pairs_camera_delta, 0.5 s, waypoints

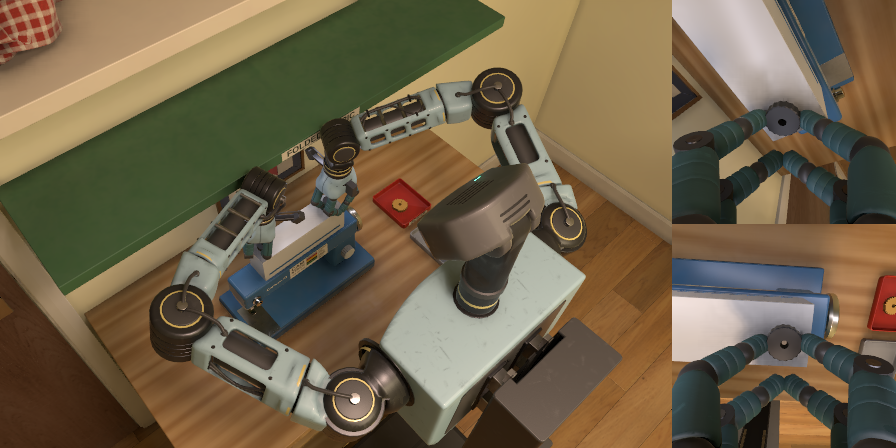R -3 -42 1356, -5 53 84, 71 -57 40, 22, tips 18 -18 131, 19 19 131, -19 6 127, -19 -6 127. L -173 45 1289, -18 49 85, 15 87 -47, 22, tips 19 18 131, 19 -20 131, -19 -7 127, -19 6 127. Base. Camera 1349, 0 -58 -81

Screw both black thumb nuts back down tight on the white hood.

R: position x=-3 y=+3 z=-1 rotation rx=-1.6 ry=+6.9 rz=+12.6 grip=-15 thumb thumb_x=+0 thumb_y=+8 thumb_z=-2 index index_x=+0 index_y=-12 index_z=-4 middle middle_x=+0 middle_y=+0 middle_z=+1 ring ring_x=+0 ring_y=-1 ring_z=+0 | L: position x=-1 y=-5 z=+3 rotation rx=-1.3 ry=+6.4 rz=+12.6 grip=-15 thumb thumb_x=+0 thumb_y=-11 thumb_z=-4 index index_x=+1 index_y=+18 index_z=-7 middle middle_x=+0 middle_y=+4 middle_z=-2 ring ring_x=+0 ring_y=-4 ring_z=-2 | base forward=+0 left=+0 turn_left=+0.0
